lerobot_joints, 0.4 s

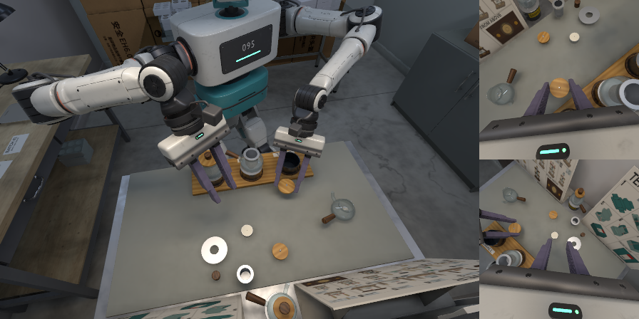R joints 131 73 -109 117 -84 84 37, 460 -325 213, 41 5 -91, 13 -99 0, 37. L joints 102 7 -106 90 -91 50 26, 488 -128 67, 24 -41 -88, -86 -51 0, 50. Torso joints 226. Base. Camera 692 -431 648, -51 34 -79, 61 79 -4
{"right_j1.pos": 131.3, "right_j2.pos": 72.8, "right_j3.pos": -108.5, "right_j4.pos": 117.4, "right_j5.pos": -84.1, "right_j6.pos": 83.8, "right_j7.pos": 36.6, "right_grip.pos": 29, "left_j1.pos": 101.6, "left_j2.pos": 7.2, "left_j3.pos": -105.6, "left_j4.pos": 89.9, "left_j5.pos": -90.6, "left_j6.pos": 50.2, "left_j7.pos": 26.3, "left_grip.pos": 39, "t1.pos": 226.3, "forward.pos": 0.0, "left.pos": 0.0, "turn_left.pos": 0.0}

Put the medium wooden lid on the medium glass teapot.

{"right_j1.pos": 122.4, "right_j2.pos": 64.2, "right_j3.pos": -111.5, "right_j4.pos": 92.2, "right_j5.pos": -81.1, "right_j6.pos": 84.5, "right_j7.pos": 21.0, "right_grip.pos": 29, "left_j1.pos": 109.2, "left_j2.pos": 8.9, "left_j3.pos": -99.0, "left_j4.pos": 92.9, "left_j5.pos": -81.6, "left_j6.pos": 57.0, "left_j7.pos": 22.0, "left_grip.pos": 37, "t1.pos": 227.5, "forward.pos": 0.0, "left.pos": 0.0, "turn_left.pos": 0.0}
